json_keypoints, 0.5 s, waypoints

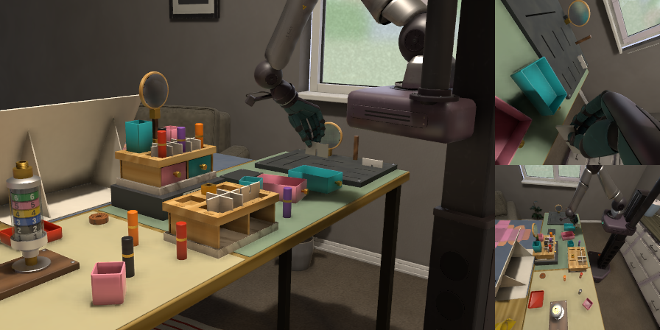R 421 -31 147, -41 -11 -90, 27 -96 0, 0, tips 16 40 124, 21 55 125, 4 53 126, -12 48 121, -28 50 110. Base. Camera -599 1088 452, 73 -64 -24, -65 -76 1
{"arm": {"points": [470.3, -17.7, 255.7, 418.0, -21.7, 147.3, 423.5, -41.0, 147.3], "thumb": [15.8, 40.0, 124.0], "index": [20.7, 54.8, 125.2], "middle": [4.0, 53.2, 125.9], "ring": [-12.5, 47.7, 120.7], "little": [-28.0, 50.0, 109.7]}, "base": [0.0, 0.0, 0.000]}

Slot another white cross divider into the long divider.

{"arm": {"points": [436.4, 125.4, 276.1, 383.1, 120.2, 168.2, 388.9, 101.0, 168.1], "thumb": [16.3, 55.5, 118.0], "index": [20.7, 44.8, 121.2], "middle": [4.5, 46.7, 122.8], "ring": [-12.4, 47.2, 120.4], "little": [-27.9, 50.0, 109.7]}, "base": [0.0, -0.1, 0.000]}
